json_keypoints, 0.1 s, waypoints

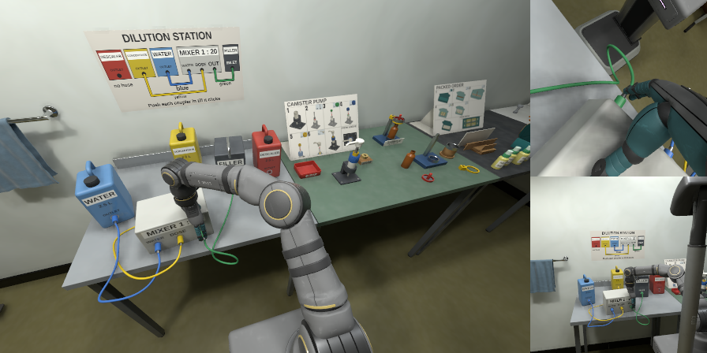R 501 232 91, 52 5 -85, -85 -9 -52, 81, tips 13 -31 89, 20 103 98, 4 106 101. Base. Camera 21 136 658, 73 -21 -65, -27 -96 0
{"arm": {"points": [438.8, 225.4, 193.6, 543.5, 236.6, 117.2, 458.0, 227.3, 64.9], "thumb": [12.9, -30.9, 89.0], "index": [19.6, 102.7, 97.6], "middle": [3.7, 106.4, 101.0]}, "base": [0.0, 0.0, 0.000]}

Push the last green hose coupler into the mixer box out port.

{"arm": {"points": [444.7, 225.9, 189.0, 546.6, 237.1, 108.9, 459.3, 227.8, 59.7], "thumb": [12.9, -31.0, 88.9], "index": [19.8, 102.1, 97.6], "middle": [3.7, 106.5, 100.7]}, "base": [-1.0, 0.0, 0.000]}
